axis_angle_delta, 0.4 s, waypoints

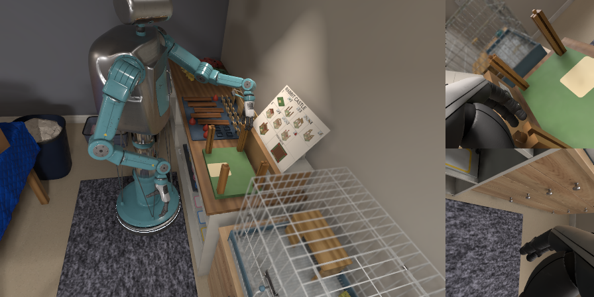R 156 -361 732, -53 -18 -83, 74 -57 -35, 96, tips 15 -12 123, 21 106 124, 4 106 125. L 575 43 1019, 1 0 -100, -28 96 0, 44, tips 15 -17 124, 21 -76 126, 4 -77 126. Base. Camera 373 -1065 1774, 7 76 -65, 99 4 15

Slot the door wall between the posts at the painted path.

right thumb: 0.0 0.0 0.0; middle: 0.0 0.0 0.0
left position: -0.1 2.7 5.2; rotation: 0.31 0.28 0.91 0.9; gripper: 4.4; thumb: 0.0 0.0 0.0; index: -0.1 0.0 0.0; middle: 0.0 0.0 0.0
base: 0.0 -0.1 0.0
